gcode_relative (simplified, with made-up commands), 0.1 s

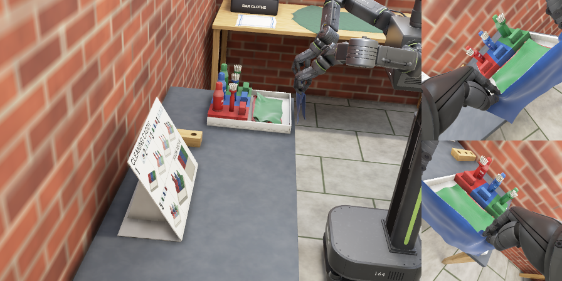R 468 -82 167, 0 0 -100, 100 7 0, 0, tips 10 37 102, 21 39 104, 5 48 104, -9 36 47, -18 35 43. L 469 98 166, 0 0 -100, -100 7 0, 0, tips 13 -34 103, 21 -41 105, 2 -41 103, -9 -36 47, -18 -35 43. Base. Camera 629 2003 996, 9 -86 -50, -99 -13 4

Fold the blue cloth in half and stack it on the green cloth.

T1 G91 G1 X0.4 Y-0.8 Z-9.9
T2 G91 G1 X0.1 Y-0.2 Z-10.0
